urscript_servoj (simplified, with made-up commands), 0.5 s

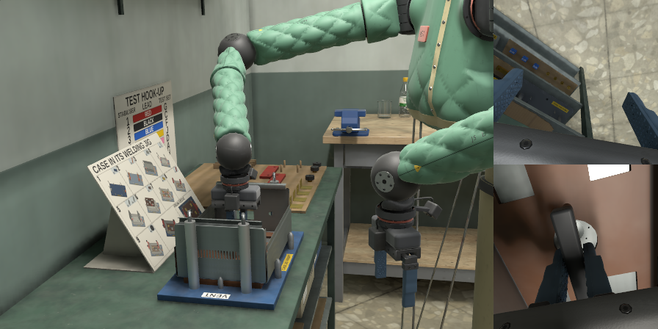R joints 80 18 -111 97 77 -67 18, 684 73 82, 0 0 -100, -91 41 0, 18. L joints 85 84 -124 129 62 -61 53, 453 456 102, 0 0 -100, 0 100 0, 110. Torso joints 908. Base. Camera 871 1358 583, -16 -96 -24, -98 18 -4
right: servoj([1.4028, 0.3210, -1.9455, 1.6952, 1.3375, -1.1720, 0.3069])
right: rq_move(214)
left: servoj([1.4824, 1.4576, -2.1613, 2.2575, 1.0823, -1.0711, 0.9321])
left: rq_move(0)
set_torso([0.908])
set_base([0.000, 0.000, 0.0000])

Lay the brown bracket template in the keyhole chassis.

right: servoj([1.4018, 0.3195, -1.9456, 1.6946, 1.3381, -1.1728, 0.3069])
right: rq_move(179)
set_base([0.000, 0.000, -0.0004])
